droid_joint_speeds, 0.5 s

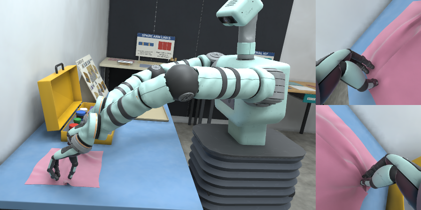R joints 92 8 -99 38 81 -55 85, 667 26 13, 0 0 -100, 100 -3 0, 0, tips 12 33 105, 16 42 105, 3 38 106. L joints 97 43 -121 68 79 -28 76, 671 215 20, 0 -1 -100, -100 4 0, 24, tips 10 -20 104, 20 -57 108, 2 -57 106. Torso joints 225. Base. Camera 521 972 488, -15 -95 -28, -99 13 11

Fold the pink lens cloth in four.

[0.00, 0.00, 0.00, 0.00, 0.00, 0.00, 0.00, 1.00, 0.000, 0.000, 0.000, 0.000, 0.000, 0.000, 0.000, 0.000, 0.000, -0.01, 0.00, 0.00, 0.02, -0.05, 0.00, 0.05, 0.66, 0.002, -0.001, -0.001, -0.006, 0.002, -0.003, 0.000, 0.000, 0.000, 0.000, 0.000, 0.000, 0.000]
